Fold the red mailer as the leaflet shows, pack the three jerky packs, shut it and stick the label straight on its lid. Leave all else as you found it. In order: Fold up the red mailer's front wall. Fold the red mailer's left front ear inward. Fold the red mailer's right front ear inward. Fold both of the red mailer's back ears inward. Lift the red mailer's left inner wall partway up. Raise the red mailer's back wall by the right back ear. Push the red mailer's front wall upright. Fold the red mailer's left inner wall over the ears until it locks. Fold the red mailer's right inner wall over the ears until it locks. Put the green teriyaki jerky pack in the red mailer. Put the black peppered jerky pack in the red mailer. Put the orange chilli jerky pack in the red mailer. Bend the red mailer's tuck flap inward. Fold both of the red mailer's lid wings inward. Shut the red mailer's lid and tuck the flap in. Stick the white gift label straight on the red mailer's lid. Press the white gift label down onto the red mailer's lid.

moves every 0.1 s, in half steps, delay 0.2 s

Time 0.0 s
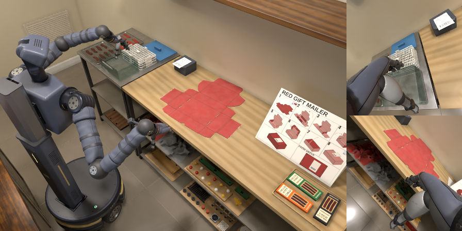C544 R468764486500600500551500586096t515488623i521606624m504606625r487607622l472604602e399762442 L406732642500600500449500414096t515512623i521394624m504394625r487393622l472396602e317708637

hold
R500496500 L500496500
R500484500e500484500 L500484500e500484500
R500468500e498468500 L500468500e500468500
R498456500e500458500 L498456500e500458500
R498448500e504454499 L498448500e500454498
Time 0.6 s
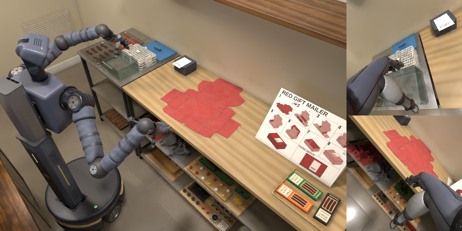C544 R468761486500600500551500586096t515488623i521606624m504606625r487607622l472604602e400761442 L406729642500600500449500414096t515512623i521394624m504394625r487393622l472396602e317707637

R500450500e504454499 L500450500e500454498
R500458500e502458500 L500458500e500458500
R500460500e500460500 L500460500e500460500
R500460500e500460500 L500460500e500460500
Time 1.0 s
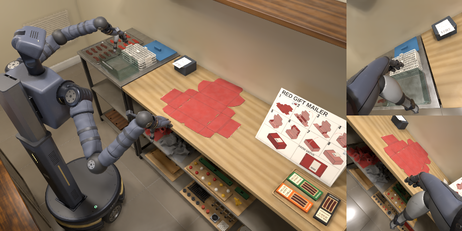C544 R468751486500600500551500586096t515488623i521606624m504606625r487607622l472604602e400751441 L406718642500600500449500414096t515512623i521394624m504394625r487393622l472396602e317697637

R500460500e500460500 L500462500e500460500
R500460500e500460500 L500460500e500460500
R500462500e498462500 L500462500e500462500
R500470500e496466501 L500470500e498466501
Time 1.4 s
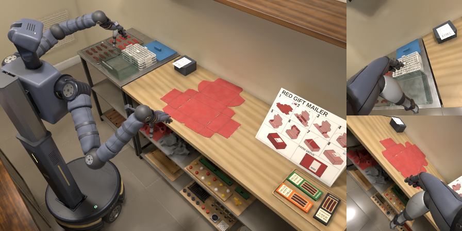C544 R468742486500600500551500586096t515488623i521606624m504606625r487607622l472604602e400742441 L406709642500600500449500414096t515512623i521394624m504394625r487393622l472396602e318688637

R498484500e493478502 L498484500e498480501
R498496501
hold
hold
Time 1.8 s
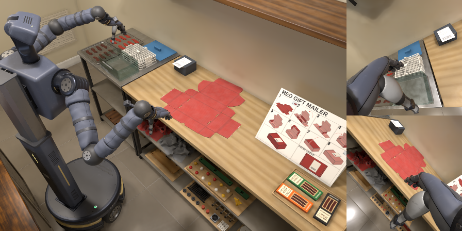C544 R468737486500600500551500586096t515488623i521606624m504606625r487607622l472604602e400735442 L405704642500600500449500414096t515512623i521394624m504394625r487393622l472396602e317681637

hold
hold
L500500500 B500500498
B500500493
B500500485
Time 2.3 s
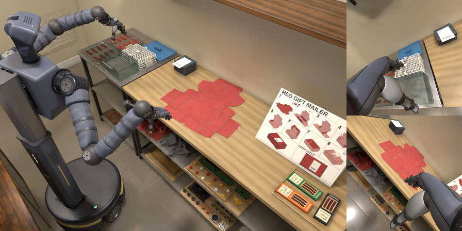C544 R468737486500600500551500586096t515488623i521606624m504606625r487607622l472604602e399735442 L405704642500600500449500414096t515512623i521394624m504394625r487393622l472396602e317681637

B500500478
R501500496 B500500472
L500498498 B500500466
B500500459
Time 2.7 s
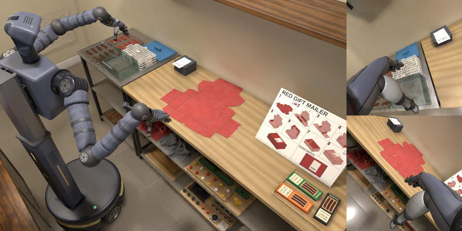C544 R466737481500600500555500584096t515488623i521606624m504606625r487607622l472604602e396735439 L410704638500600500445500416096t515512623i521394624m504394625r487393622l472396602e322681637

B500500454
L500500498 B500500449
B500500443
R498500498 L500500498 B500500438
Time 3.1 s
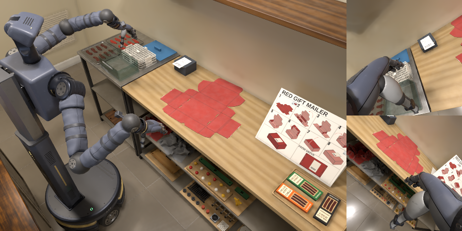C544 R460737463500600500564500577096t515488623i521606624m504606625r487607622l472604602e386735430 L424704626500600500436500424096t515512623i521394624m504394625r487393622l472396602e336681636

B500500434
B500500430
B500500426
B500500424
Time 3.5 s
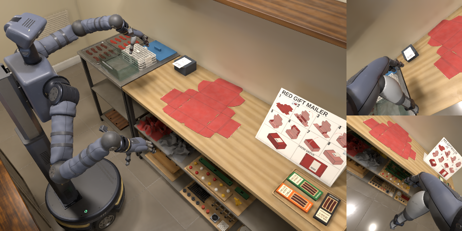C544 R447737437500600500577500563096t515488623i521606624m504606625r487607622l472604602e367735419 L442704604500600500422500437096t515512623i521394624m504394625r487393622l472396602e357681630

L500498498 B500500422
B500500419
B500500417
L500500500 B500500417
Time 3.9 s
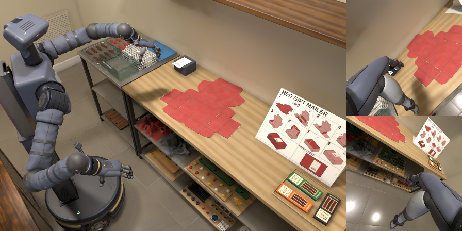C544 R424737409500600500590500544096t515488623i521606624m504606625r487607622l472604602e342735410 L458704573500600500410500456096t515512623i521394624m504394625r487393622l472396602e381681618

B500500417
B500500416
B500500417
B500500419
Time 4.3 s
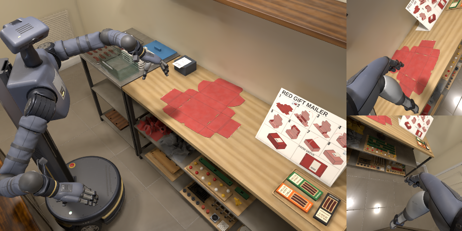C544 R392737386500600500598500519096t515488623i521606624m504606625r487607622l472604602e314735407 L466704536500600500402500481096t515512623i521394624m504394625r487393622l472396602e404681598

B500500421
B500500423
B500500426
B500500429
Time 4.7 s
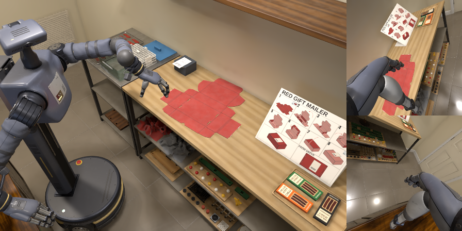C544 R357737372500600500600500495096t515488623i521606624m504606625r487607622l472604602e285735412 L465704499500600500400500505096t515512623i521394624m504394625r487393622l472396602e420681575

B500500434
B500500438
L501500503 B500500443
B500500448
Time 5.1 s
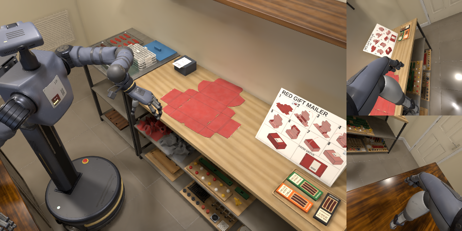C544 R323737367500600500596500473096t515488623i521606624m504606625r487607622l472604602e262735421 L457704467500600500404500527096t515512623i521394624m504394625r487393622l472396602e429681551

B500500454
R502498501 B500500460
L501500503 B500500466
B500500472
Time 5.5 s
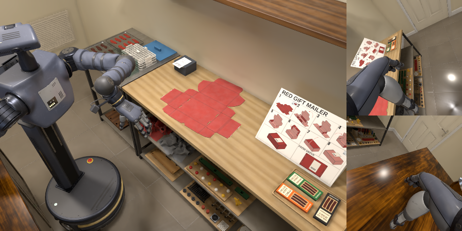C544 R298737368500600500591500458096t515488623i521606624m504606625r487607622l472604602e247735432 L447704445500600500409500542096t515512623i521394624m504394625r487393622l472396602e433681533

R502500501 B500500478
B500500485
R502500501 L501498502 B500500492
B502500498
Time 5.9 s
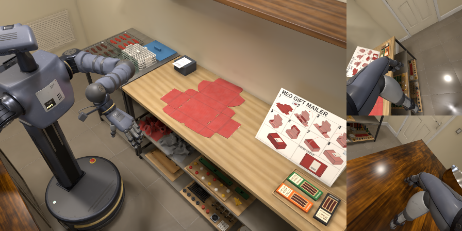C544 R285737370500600500586500450096t515488623i521606624m504606625r487607622l472604602e239735438 L439704434500600500414500550096t515512623i521394624m504394625r487393622l472396602e434681522

R502498500 L501500502 B507500500
B515500500
B525500500
B533500501
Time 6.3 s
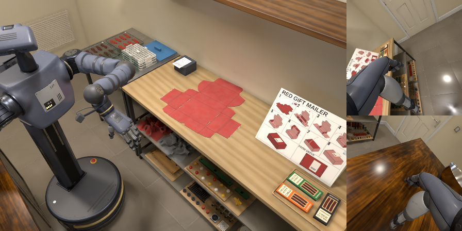C544 R283737370500600500586500448096t515488623i521606624m504606625r487607622l472604602e239735439 L439704432500600500414500552096t515512623i521394624m504394625r487393622l472396602e435681520

B541500501
B548500500
B554500500
B559500500
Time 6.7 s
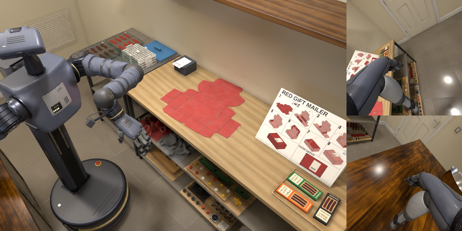C544 R296737363500600500586500449096t515488623i521606624m504606625r487607622l472604602e251735431 L451704425500600500414500551096t515512623i521394624m504394625r487393622l472396602e447681513

B563500500
B566500500
B568500500
B569500500
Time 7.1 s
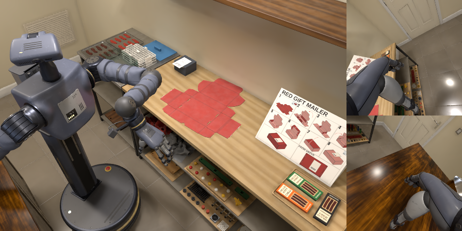C544 R318737350500600500586500448096t515488623i521606624m504606625r487607622l472604602e273735418 L473704412500600500414500551096t515512623i521394624m504394625r487393622l472396602e469681500

B569500500
B567500500
B564500500
B561500500
